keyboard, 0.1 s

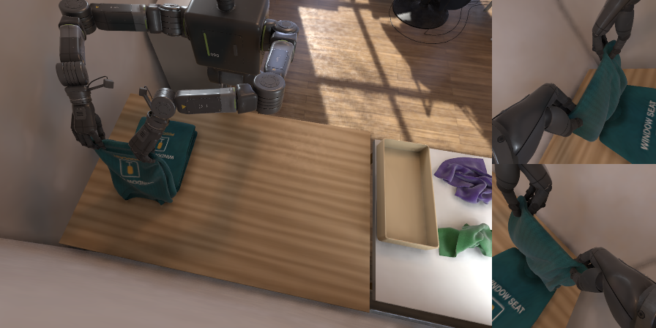R -517 777 446, 1 100 -7, 4 -7 -100, 2, tips 21 62 116, 23 80 129, 4 77 126, -12 76 122, -27 78 109. L -344 770 379, -9 99 -7, 75 11 65, 3, tips 15 -32 125, 21 -51 126, 3 -49 126, -13 -47 122, -28 -48 109. Base. Camera 1070, -1 92 40, 100 1 0

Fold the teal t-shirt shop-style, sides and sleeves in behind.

R> d2 f5 w10 x2 L> d2 f7 w10 q1 x3
